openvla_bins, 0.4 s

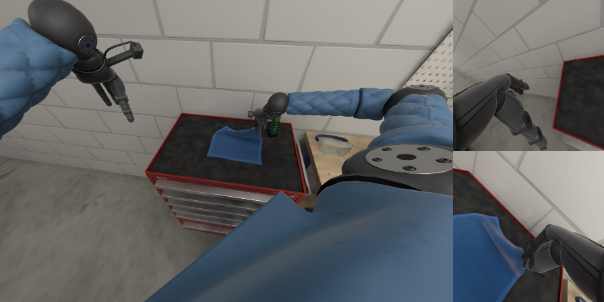R 151 -110 714, 0 65 76, -4 -76 65, 0, tips 16 37 125, 24 53 126, 6 53 126, -13 47 121. L -295 -126 439, 0 67 74, 59 60 -54, 96, tips 17 13 122, 29 -106 123, 6 -107 125, -18 -107 121. Camera 558, 0 -67 -74

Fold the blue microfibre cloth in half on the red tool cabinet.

130 137 124 128 128 128 0 128 128 128 128 128 128 128 128 128 128 128 128 128 128 128 128 128 128 255 128 128 128 128 128 128 128 128 128 128 128 128
